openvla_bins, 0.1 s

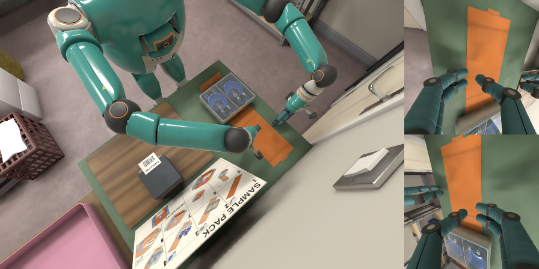R 181 8 709, 39 -3 92, -66 69 30, 14, tips 0 -16 145, 12 15 147, -12 15 146. L 303 -48 759, -33 57 75, -69 40 -60, 13, tips 0 16 146, 12 -14 146, -12 -14 147. Base. Camera 759, -4 -31 -95

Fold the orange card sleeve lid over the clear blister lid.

133 133 134 128 128 128 29 128 128 128 128 128 128 128 128 128 128 128 128 128 128 128 28 128 128 128 128 128 128 128 128 128 128 128 128
